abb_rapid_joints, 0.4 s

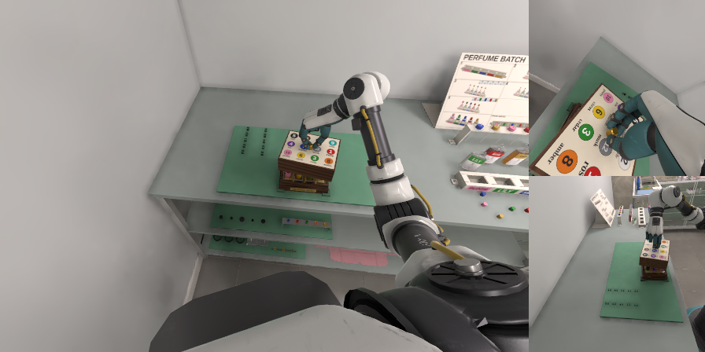R joints 29 32 100 65 -101 -41, 493 -302 182, 0 0 -100, 49 87 0, 4, tips 15 37 124, 25 58 125, 6 55 125, -10 43 56, -22 42 51. Torso joints 439. Base. Camera 64 -25 673, 57 -16 -80, -28 -96 0
MoveAbsJ [28.9,32.0,100.1,65.0,-101.5,-41.5], vmax, fine, tool0;
g_MoveTo 4.1;
Set_thumb [15.2,37.3,124.1];
Set_index [24.5,57.6,125.4];
Set_middle [5.7,55.2,125.4];
Set_ring [-10.3,43.2,55.8];
Set_little [-22.0,42.0,50.8];
Set_torso [439.1];
Set_base [0.0,0.0,0.0];

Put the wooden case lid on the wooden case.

MoveAbsJ [32.7,29.3,93.1,67.2,-108.2,-55.2], vmax, fine, tool0;
g_MoveTo 0.0;
Set_thumb [16.2,50.0,119.5];
Set_index [22.4,49.0,122.4];
Set_middle [6.0,50.6,123.4];
Set_ring [-10.5,43.5,55.6];
Set_little [-21.5,41.5,51.4];
Set_base [-0.1,-0.2,0.0];
